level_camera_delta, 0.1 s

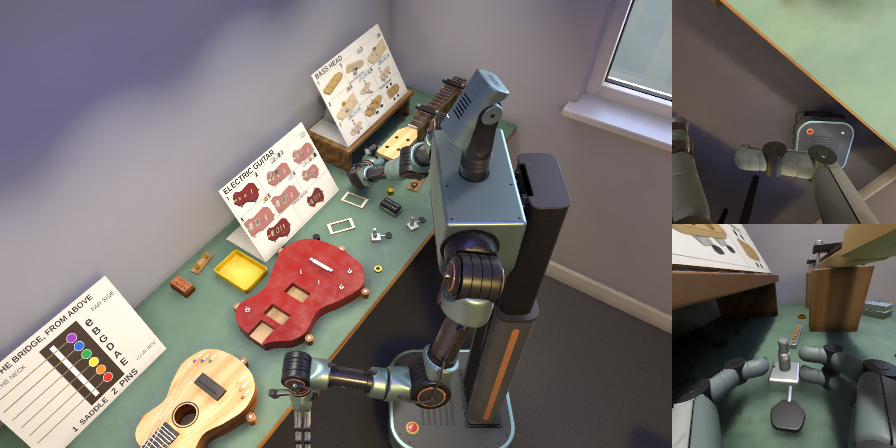R 113 1460 1706, 48 16 87, 88 1 -48, 28, tips 0 -23 130, 12 22 131, -12 22 131. L -161 1434 621, 0 100 0, 3 0 100, 55, tips 0 -28 107, 12 -100 131, -12 -100 131. Base. Camera 1497, -4 74 67, 100 6 0

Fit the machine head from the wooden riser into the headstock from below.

R506500509500500500501t500501500i500500500m500500500 L500500500500500500501t500500500i500500500m500500500 B500500500
